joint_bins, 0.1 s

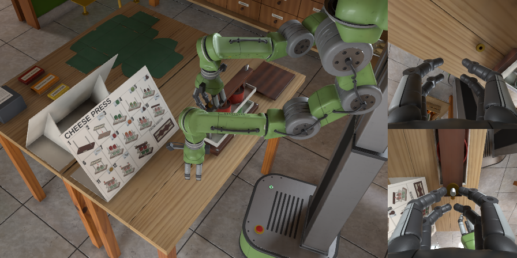R joints -43 1 63 42 50 -135 -72, 430 124 229, 0 -1 -100, -96 26 0, 20, tips 19 -17 146, 18 19 146, -18 10 144, -18 -10 143. L joints 20 -30 65 58 142 114 -133, 411 317 108, 0 0 -100, 26 -97 0, 35, tips 18 26 147, 18 -25 147, -18 -25 146, -18 25 146. Torso joints 834. Base. Camera 155 1017 1203, 22 -61 -76, -94 -35 0

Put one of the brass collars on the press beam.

128 128 128 128 128 128 128 38 128 126 129 128 131 129 128 128 128 128 128 128 128 128 128 128 128 128 128 70 128 128 128 128 128 128 128 128 128 128 128 128 128 128 128 128
